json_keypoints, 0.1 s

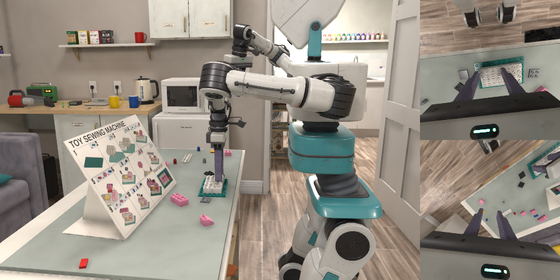R 353 -313 1141, 15 -13 -98, 68 73 0, 41. L 385 -26 876, 0 0 -100, -4 100 0, 66. Base. Camera 244 1165 1303, 14 -96 -24, -99 -14 -2
{"right": {"points": [335.6, -297.0, 1258.7, 332.6, -335.2, 1141.0, 373.8, -290.7, 1141.2]}, "left": {"points": [385.1, -26.1, 996.0, 383.2, 16.7, 876.0, 386.2, -69.0, 876.0]}, "base": [0.0, 0.0, 0.000]}

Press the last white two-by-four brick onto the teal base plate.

{"right": {"points": [335.7, -296.8, 1258.6, 332.7, -335.0, 1140.9, 373.9, -290.5, 1141.0]}, "left": {"points": [385.2, -26.0, 1002.0, 383.9, -3.3, 882.0, 385.5, -49.0, 882.0]}}
